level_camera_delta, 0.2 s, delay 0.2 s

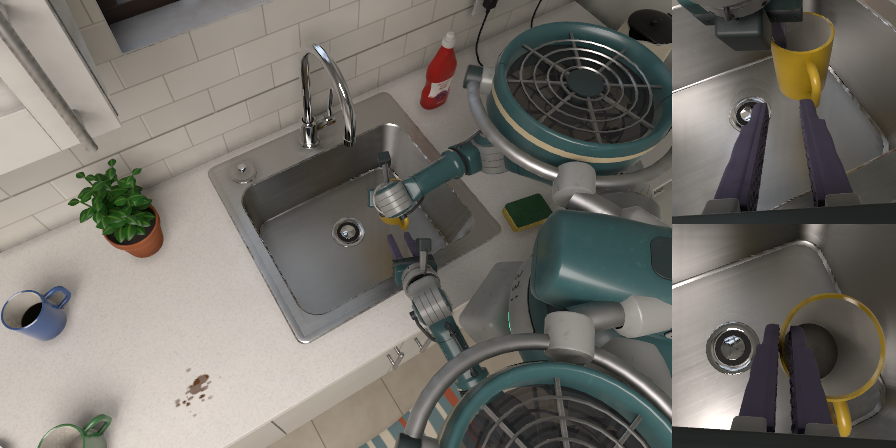R 111 952 587, 0 83 55, 100 -2 4, 8. L 142 919 455, -13 53 84, 99 0 16, 26. Camera 1141, 0 88 47, 100 0 0

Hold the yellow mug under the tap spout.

R487471471501511499493 L506504504
